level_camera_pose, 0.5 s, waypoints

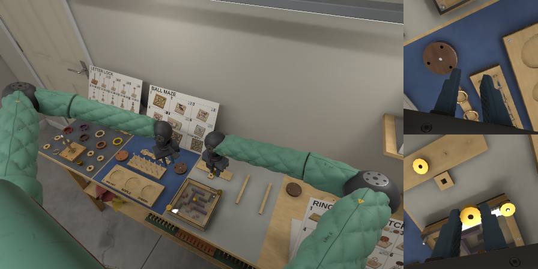R 30 875 585, 0 100 0, 77 0 -64, 24. L -185 860 635, 0 100 0, -90 0 -43, 25. Base. Camera 989, -3 73 69, 100 4 0
R507719396500600500577500436024 L454715409500600500410500457025 B500500500

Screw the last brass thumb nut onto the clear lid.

R503717380500600500599500485000 L468717412500600500473500404028
